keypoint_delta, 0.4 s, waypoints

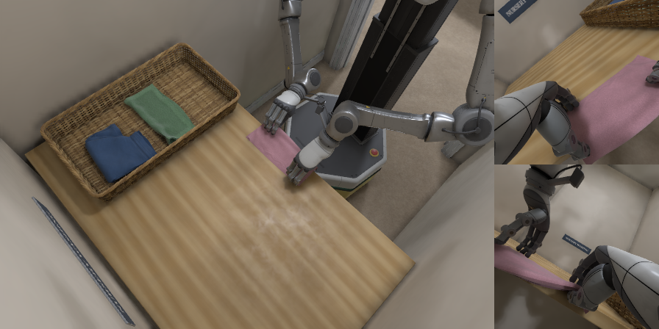R 150 1074 691, -46 61 -64, -42 -79 -45, 13, tips 16 33 134, 25 64 135, 6 61 135, -11 57 132. L 239 1070 547, 4 100 6, 77 -6 64, 76, tips 11 -5 134, 25 -97 135, 6 -97 135, -12 -97 131. Base. Camera 1089, 5 89 46, 100 -6 0

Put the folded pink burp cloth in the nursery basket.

R502503501494489495505510506t501507501i500492500m500492500r500494500 L500501499497500498504501504t500501500i500500500m500500500r500500500 B500500500
